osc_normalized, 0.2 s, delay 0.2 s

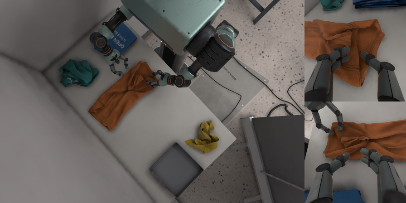R 267 -87 106, 1 62 -79, 100 -2 0, 26, tips 0 -22 145, 12 21 147, -12 21 147. L 184 48 32, 36 -69 -62, -93 -26 -25, 26, tips 0 22 145, 12 -21 146, -12 -21 146. Base. Camera 383 246 1322, -8 -7 -99, -69 73 0

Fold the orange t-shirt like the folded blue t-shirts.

[0.000, 0.000, 0.000, 0.000, 0.000, 0.000, 0.59, 0.000, 0.000, 0.000, 0.000, 0.000, 0.000, 0.000, 0.000, 0.000, 0.000, 0.000, 0.000, 0.000, 0.000, 0.000, 0.59, 0.000, 0.000, 0.000, 0.000, 0.000, 0.000, 0.000, 0.000, 0.000, 0.000, 0.000, 0.000]
